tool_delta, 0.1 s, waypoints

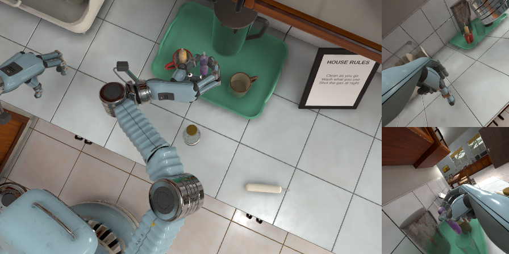R 35 837 294, 41 28 87, 91 -13 -39, 18, tips 17 70 127, 26 104 127, 8 104 127, -10 64 58, -22 63 51. L -392 914 265, -3 98 -18, -59 -16 -79, 75, tips 16 -43 128, 25 -135 128, 7 -135 128, -9 -63 71, -20 -61 63. Camera 1049, 0 99 15, 100 0 0

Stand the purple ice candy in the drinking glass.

R471489504500499500486t503517494i498489498m499490497r500500500l500500500 L500500500500500499499t500500500i500500500m500500500r500501500l501500500
